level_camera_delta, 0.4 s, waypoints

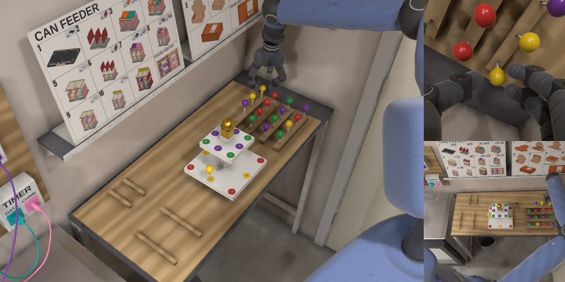R 207 987 1284, -2 99 12, -99 -3 13, 29, tips 0 -27 176, 15 25 178, -15 25 178. Base. Camera 1091, 1 71 70, 100 -1 0

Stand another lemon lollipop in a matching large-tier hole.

R498514504501500500499t500501500i500500500m500501500 B500500500
